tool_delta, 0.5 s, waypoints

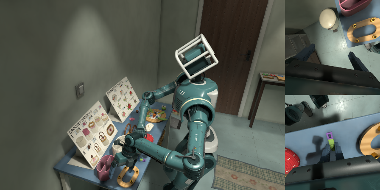R -5 989 1027, 0 100 0, -32 0 -95, 16. L -97 814 742, -29 95 -10, 76 30 58, 110. Base. Camera 1003, 1 45 90, 100 -2 0

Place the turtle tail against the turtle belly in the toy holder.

R500497450499499501484
